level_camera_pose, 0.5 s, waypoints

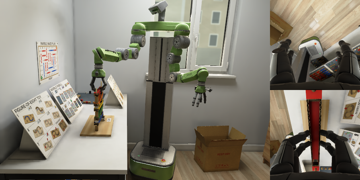R -242 316 1348, 1 100 -7, -100 0 -4, 23, tips 18 -19 145, 18 20 145, -18 20 146, -18 -20 146. L 547 446 1570, 0 100 0, -66 0 -75, 126, tips 18 74 147, 18 -74 147, -18 -74 147, -18 74 147. Base. Camera 1350, 1 22 98, 100 -4 0
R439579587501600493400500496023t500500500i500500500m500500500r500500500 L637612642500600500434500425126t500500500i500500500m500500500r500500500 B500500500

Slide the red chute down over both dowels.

R440580587501600493400500496009t500508496i500486493m500483492r500515494 L637612643
